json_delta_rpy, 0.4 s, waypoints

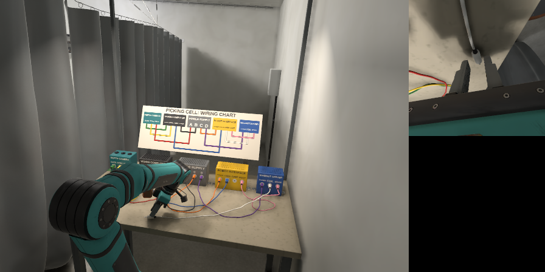R 362 15 34, -4 50 -87, -100 -8 0, 26. Base. Camera -642 -194 721, 95 -1 -31, 0 -100 3

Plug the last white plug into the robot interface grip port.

{"arm": {"position": {"x": -1.5, "y": 5.8, "z": -17.9}, "rotation": {"roll": 0.0, "pitch": 0.0, "yaw": 1.0}}, "base": {"forward": 0.2, "left": 0.0, "turn_left": 0.0}}
